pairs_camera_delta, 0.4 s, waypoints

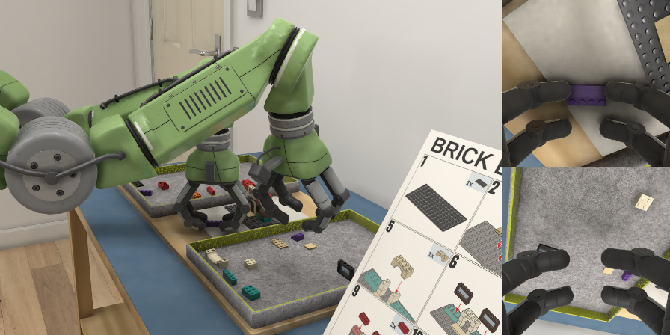R 76 79 816, 14 87 48, -78 -20 59, 24, tips 18 -20 130, 18 20 130, -18 20 131, -18 -20 131. L -67 107 995, -1 95 31, 100 3 -4, 26, tips 19 22 131, 18 -20 130, -18 -20 130, -18 20 130. Base. Camera 425, 1 -95 -31

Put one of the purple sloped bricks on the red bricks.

R: position x=+0 y=+0 z=+0 grip=-1 thumb thumb_x=+0 thumb_y=+0 thumb_z=+0 index index_x=+0 index_y=+0 index_z=+0 middle middle_x=+0 middle_y=+0 middle_z=+0 ring ring_x=+0 ring_y=+0 ring_z=+0 | L: position x=+0 y=+0 z=+0 grip=+3 thumb thumb_x=+0 thumb_y=+2 thumb_z=+0 index index_x=+0 index_y=-1 index_z=+0 middle middle_x=+0 middle_y=+8 middle_z=+0 ring ring_x=+0 ring_y=-8 ring_z=+0 | base forward=+0 left=+0 turn_left=+0.0
